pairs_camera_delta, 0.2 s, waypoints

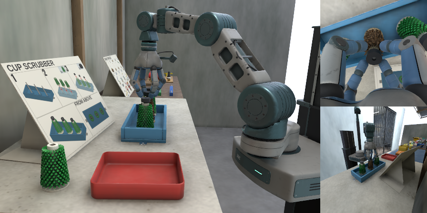R -47 -53 1054, -3 97 23, -90 8 -44, 39, tips 0 -29 158, 29 0 157, 0 29 157, -30 0 157. Base. Camera 329, 2 -97 -23

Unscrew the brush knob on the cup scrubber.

position x=-1 y=-1 z=+0 rotation rx=-1.1 ry=+49.4 rz=+11.3 grip=-1 thumb thumb_x=+0 thumb_y=+0 thumb_z=+0 index index_x=+0 index_y=+0 index_z=+0 middle middle_x=+0 middle_y=-1 middle_z=+0 ring ring_x=+0 ring_y=+0 ring_z=+0 | base forward=+0 left=+0 turn_left=+0.0
